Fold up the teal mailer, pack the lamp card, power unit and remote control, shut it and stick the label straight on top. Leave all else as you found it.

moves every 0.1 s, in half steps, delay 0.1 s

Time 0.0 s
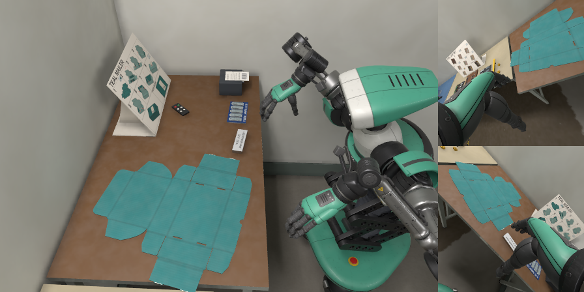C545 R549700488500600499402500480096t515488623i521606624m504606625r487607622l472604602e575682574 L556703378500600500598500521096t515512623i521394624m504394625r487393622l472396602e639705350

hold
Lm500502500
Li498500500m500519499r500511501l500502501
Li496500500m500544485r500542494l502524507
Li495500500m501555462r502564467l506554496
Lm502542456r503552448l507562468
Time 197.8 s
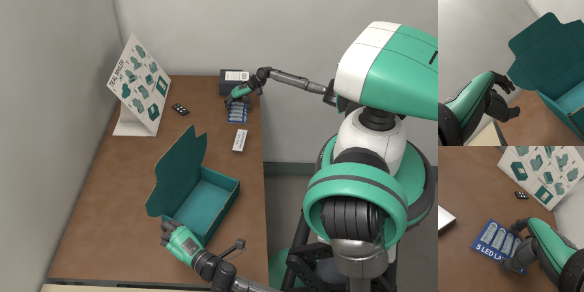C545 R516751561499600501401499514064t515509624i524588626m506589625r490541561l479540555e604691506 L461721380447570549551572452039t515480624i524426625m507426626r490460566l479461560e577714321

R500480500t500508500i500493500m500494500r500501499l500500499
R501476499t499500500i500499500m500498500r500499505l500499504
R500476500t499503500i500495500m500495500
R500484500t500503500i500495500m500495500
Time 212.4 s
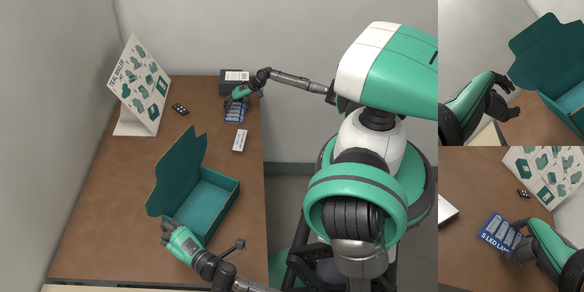C545 R518751561503600508401502511068t520527625i522610623m504610626r490540566l478539559e606691506 L462721380447570549551572452039t515480624i524426625m507426626r490460566l479461560e577714321

R500488500t500502499i498503499m501502499
R500486500t499500499m501503498
R500486500i499501500m500502499
R500488500t500497500i501500500m500501500
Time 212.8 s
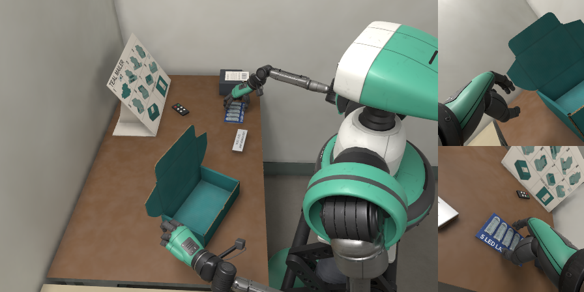C545 R518749561503600508401503511069t519528624i520611622m505612624r490540566l478539559e607690507 L462721380447570549551572452039t515480624i524426625m507426626r490460566l479461560e577714321

R500492500m499500500
hold
Rm500499500
hold
R499498501t496477500i502487503m503479501r500501500
R496500507497500500500t496471500i502486503m502485501
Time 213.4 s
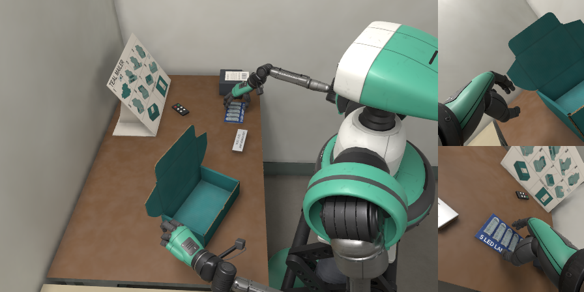C545 R518748561503600508401503511070t519525624i522610622m504611624r490540566l478539559e607690507 L462721380447570549551572452039t515480624i524426625m507426626r490460566l479461560e577714321

R493500513494502503500t496470500i502495502m501495500
R490500515494502503500t498481499m500507500
R490500515494502503500i500504500m500507500
R490500515494502503500i500502500
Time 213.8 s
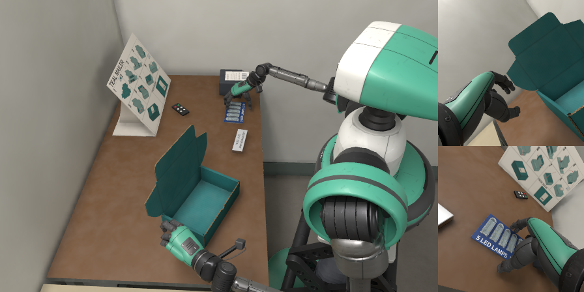C545 R516748563502600505401502512096t515491624i524603625m506602625r490540566l478539559e602690507 L462721380447570549551572452039t515480624i524426625m507426626r490460566l479461560e577714321

R491500517494504503500
R491500517496504504500
R491504514497502503500
R493510510
